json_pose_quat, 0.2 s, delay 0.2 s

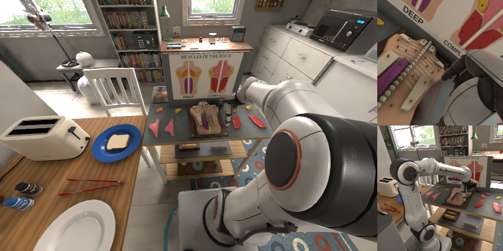R 547 -110 863, 0 0 -100, 100 3 0, 87, tips 22 -7 177, 22 141 178, 9 62 105, -14 57 93, -30 55 84. Base. Camera 19 149 1392, 66 -6 -75, -9 -100 0
{"arm": {"position": [0.547, -0.110, 0.863], "rotation": [0.003, 0.697, 0.717, 0.000], "gripper": 0.087, "thumb": [0.022, -0.007, 0.177], "index": [0.022, 0.141, 0.178], "middle": [0.009, 0.062, 0.105], "ring": [-0.014, 0.057, 0.093], "little": [-0.030, 0.055, 0.084]}, "base": [0.000, 0.000, 0.000]}

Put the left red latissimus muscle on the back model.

{"arm": {"position": [0.548, -0.202, 0.852], "rotation": [0.002, 0.690, 0.724, 0.000], "gripper": 0.083, "thumb": [0.022, -0.006, 0.176], "index": [0.022, 0.139, 0.178], "middle": [0.009, 0.062, 0.106], "ring": [-0.015, 0.057, 0.094], "little": [-0.030, 0.056, 0.085]}}
